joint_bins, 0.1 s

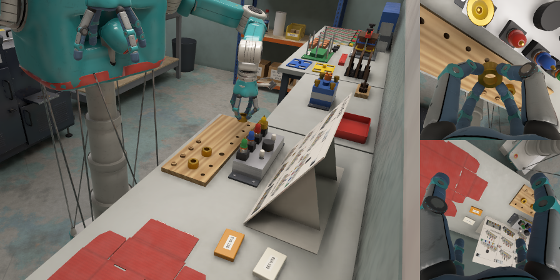R joints 97 60 -62 103 111 -104 -22, 416 -199 1242, 0 0 -100, 0 100 0, 126, tips 0 -73 123, 72 0 123, 0 72 123, -72 0 123. L joints 48 63 -59 113 -108 84 63, 399 292 935, 0 0 -100, 100 9 0, 27, tips 0 21 122, 20 0 122, 0 -20 123, -20 0 123. Torso joints 541. Base. Camera 1009 -571 1434, -57 65 -50, 73 68 6

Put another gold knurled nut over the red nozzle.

128 128 128 128 128 128 128 255 128 128 128 128 128 128 128 128 128 128 128 128 130 126 133 121 131 133 162 25 128 128 128 128 128 128 128 128 128 128 128 128 128 128 128 128
